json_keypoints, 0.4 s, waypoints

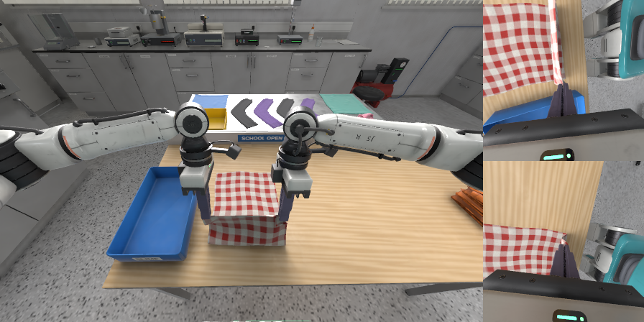R 356 -117 124, -29 0 -96, -96 0 29, 2. L 359 98 131, -29 0 -96, -96 0 29, 2. Base. Head 0 46. Camera 150 0 551, 70 0 -72, 0 -100 0
{"right": {"points": [390.4, -117.5, 238.9, 366.5, -117.4, 120.8, 345.5, -117.5, 127.1]}, "left": {"points": [393.4, 97.7, 245.9, 348.4, 97.7, 134.1, 369.2, 97.7, 127.9]}, "base": [0.0, 0.0, 0.000], "head": [-0.001, 0.798]}

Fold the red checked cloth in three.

{"right": {"points": [437.2, -119.8, 210.0, 400.5, -119.5, 95.4, 382.0, -119.6, 103.0]}, "left": {"points": [440.4, 95.9, 215.1, 383.5, 95.5, 108.8, 405.7, 95.7, 99.6]}}
